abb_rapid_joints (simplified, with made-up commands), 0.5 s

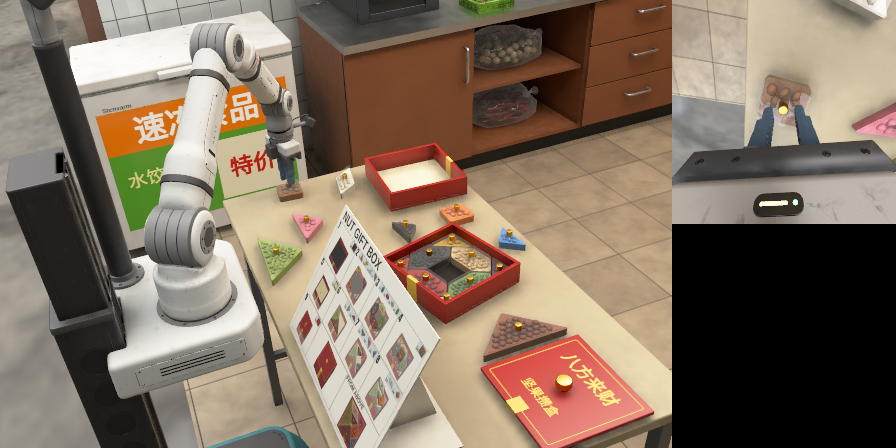R joints -56 44 93 0 43 41, 385 487 55, 0 0 -100, 25 -97 0, 27. Torso joints 494. Base. Camera 42 -1162 983, 23 81 -55, 94 -33 -9
MoveAbsJ [-56.3,44.3,92.9,0.2,42.8,41.3], v10, fine, tool0;
g_MoveTo 26.6;
Set_torso [494.2];
Set_base [0.0,0.0,0.0];

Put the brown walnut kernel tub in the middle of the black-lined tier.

MoveAbsJ [-56.2,45.8,92.9,0.2,41.2,41.8], v40, fine, tool0;
Set_base [0.1,0.0,0.0];
